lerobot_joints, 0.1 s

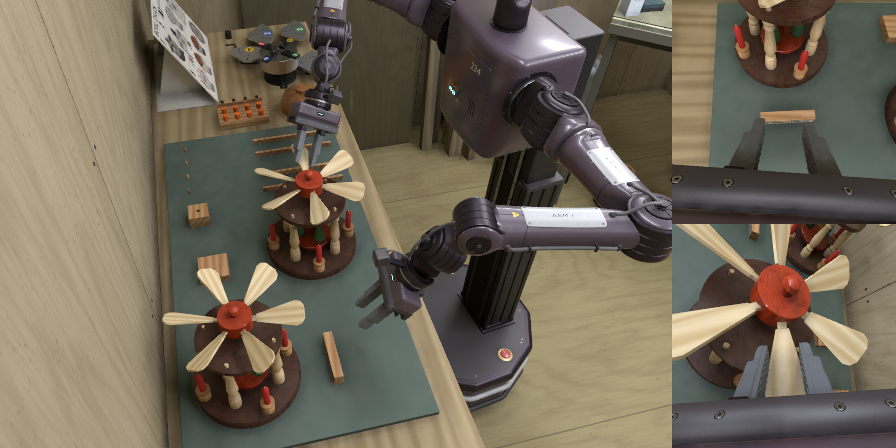R joints 105 52 -101 122 -44 -8 -116, 508 -37 234, 45 53 -72, 86 -6 50, 30. L joints 105 90 -103 113 -54 -4 -83, 529 380 196, 59 -16 -79, -26 -96 0, 37. Torso joints 771. Base. Camera 810 979 1127, -24 -65 -72, -94 35 0
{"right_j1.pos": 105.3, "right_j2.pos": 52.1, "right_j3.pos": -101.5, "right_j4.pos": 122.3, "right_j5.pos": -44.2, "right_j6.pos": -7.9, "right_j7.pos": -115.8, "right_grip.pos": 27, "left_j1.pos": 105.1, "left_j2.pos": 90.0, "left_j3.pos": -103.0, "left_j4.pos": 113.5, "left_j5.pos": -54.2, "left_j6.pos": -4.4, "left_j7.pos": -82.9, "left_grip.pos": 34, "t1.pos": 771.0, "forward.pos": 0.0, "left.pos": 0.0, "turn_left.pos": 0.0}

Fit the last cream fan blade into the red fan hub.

{"right_j1.pos": 105.7, "right_j2.pos": 52.3, "right_j3.pos": -102.5, "right_j4.pos": 122.4, "right_j5.pos": -43.5, "right_j6.pos": -7.9, "right_j7.pos": -116.2, "right_grip.pos": 0, "left_j1.pos": 104.8, "left_j2.pos": 90.0, "left_j3.pos": -103.3, "left_j4.pos": 113.5, "left_j5.pos": -53.7, "left_j6.pos": -4.6, "left_j7.pos": -83.1, "left_grip.pos": 34, "t1.pos": 773.9, "forward.pos": -0.2, "left.pos": 0.0, "turn_left.pos": 0.0}
